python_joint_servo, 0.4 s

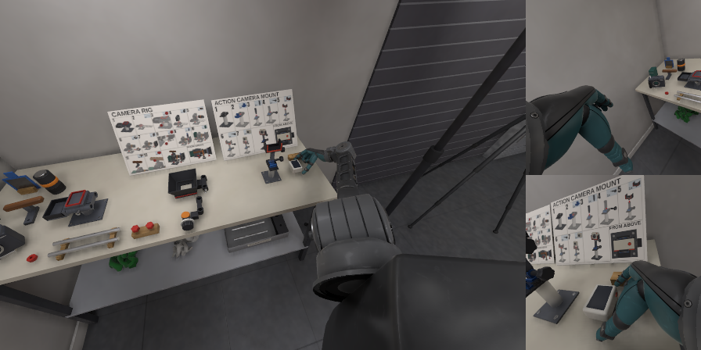R joints -24 30 100 55 74 -77 -22, 34 -826 877, 66 26 -70, 36 -93 -1, 60, tips 15 -4 125, 15 97 125, 6 43 74, -10 40 66. L joints 79 24 -47 93 47 -94 48, 632 81 1276, 13 -15 -98, -99 5 -14, 96, tips 15 12 123, 21 -106 124, 4 -106 125, -13 -107 122. Torso joints 405. Base. Head -86 46. Camera 166 -80 1571, 5 -69 -72, -100 -7 0
right.servo_j([-0.421, 0.530, 1.751, 0.961, 1.283, -1.336, -0.387])
right.gripper.move(0.060)
right.move_thumb(0.015, -0.004, 0.125)
right.move_index(0.015, 0.097, 0.125)
right.move_middle(0.006, 0.043, 0.074)
right.move_ring(-0.010, 0.040, 0.066)
left.servo_j([1.372, 0.426, -0.824, 1.628, 0.815, -1.634, 0.837])
left.gripper.move(0.096)
left.move_thumb(0.015, 0.012, 0.123)
left.move_index(0.021, -0.106, 0.124)
left.move_middle(0.004, -0.106, 0.125)
left.move_ring(-0.013, -0.107, 0.122)
torso.move(0.405)
base.move(0.000, 0.000, 0.000)
head.move(-1.500, 0.806)

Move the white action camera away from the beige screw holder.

right.gripper.move(0.048)
right.move_thumb(0.015, 0.004, 0.125)
right.move_index(0.015, 0.089, 0.126)
right.move_ring(-0.010, 0.040, 0.065)
head.move(-1.497, 0.806)
